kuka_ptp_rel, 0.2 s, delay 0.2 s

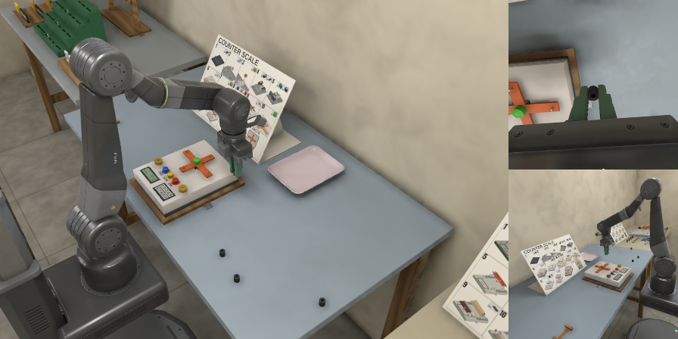R joints -6 22 95 0 64 7, 479 -24 112, 0 0 -100, -2 -100 0, 14. Torso joints 382. Base. Camera -114 -931 1050, 44 61 -65, 80 -60 -1

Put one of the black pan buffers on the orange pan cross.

PTP_REL {A1 -4.39, A2 -1.14, A3 2.10, A4 0.00, A5 -0.97, A6 4.39}
GRIP(0.0)
